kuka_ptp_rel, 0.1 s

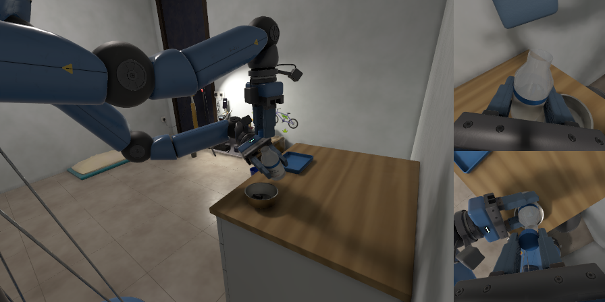R joints -32 70 37 0 -107 -168, 645 142 213, 0 0 -100, 34 -94 0, 31. L joints 13 29 69 70 -84 73, 674 141 105, 36 -88 -32, -88 -20 -44, 48. Torso joints 525. Camera 501 -415 386, 7 93 -36, 99 -11 -8

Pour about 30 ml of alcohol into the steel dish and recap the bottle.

R: PTP_REL {A1 0.00, A2 -0.06, A3 0.15, A4 0.00, A5 -0.08, A6 0.00}
R: GRIP(24.9)
L: PTP_REL {A1 -0.25, A2 -0.47, A3 0.42, A4 -0.42, A5 1.96, A6 -4.03}
L: GRIP(41.8)
